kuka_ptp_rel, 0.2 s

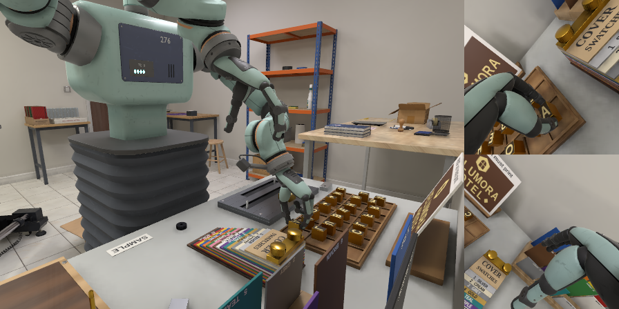R joints 100 52 -97 119 -147 82 -104, 467 -86 250, 0 0 -100, 100 0 0, 81, tips 13 -10 103, 18 89 104, 3 90 105. L joints 44 29 -63 95 39 -87 96, 477 63 35, 0 0 -100, -100 4 0, 11, tips 13 -23 104, 13 -56 105, 6 -37 59. Torso joints 321. Base. Camera 713 -421 303, -64 74 -22, 76 65 0

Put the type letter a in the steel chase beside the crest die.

R: PTP_REL {A1 -0.08, A2 -0.09, A3 -0.05, A4 -0.01, A5 -0.11, A6 0.01, A7 0.09}
L: PTP_REL {A1 0.63, A2 2.70, A3 1.06, A4 5.09, A5 3.88, A6 -4.24, A7 1.44}
L: GRIP(0.0)
L: SET_index({index_x 0.2, index_y 0.9, index_z -0.1})
L: SET_middle({middle_x 0.0, middle_y -0.1, middle_z -1.7})
